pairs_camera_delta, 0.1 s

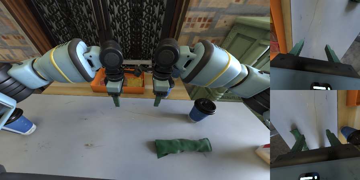R 97 33 424, 0 71 70, 8 -70 71, 73. L -75 35 432, 0 70 71, -8 71 -70, 73. Base. Head 3 45. Camera 514, 0 -71 -71

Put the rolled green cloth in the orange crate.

R: position x=+0 y=+0 z=+0 | L: position x=+0 y=+0 z=+0 | base forward=-24 left=-34 turn_left=+0.0
